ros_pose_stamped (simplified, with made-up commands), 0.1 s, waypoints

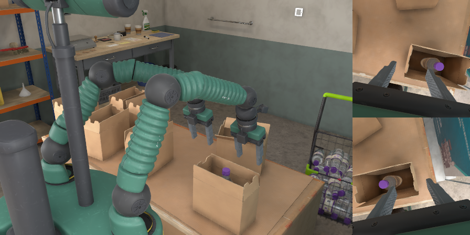R 525 -309 347, 26 0 -97, 0 -100 0, 70. L 525 -95 348, 26 0 -97, 0 -100 0, 70. Base. Camera -407 -791 978, 68 61 -42, 66 -75 -1
right_pose: {position: {x: 0.5251, y: -0.3091, z: 0.3472}, orientation: {x: -0.991, y: 0.001, z: -0.132, w: 0.002}}
right_gripper: {position: 0.0698}
left_pose: {position: {x: 0.5246, y: -0.0948, z: 0.3483}, orientation: {x: 0.992, y: -0.001, z: 0.130, w: 0.000}}
left_gripper: {position: 0.0697}
base: {forward: 0.0000, left: 0.0000, turn_left: 0.000}

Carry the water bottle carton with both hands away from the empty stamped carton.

finished: true
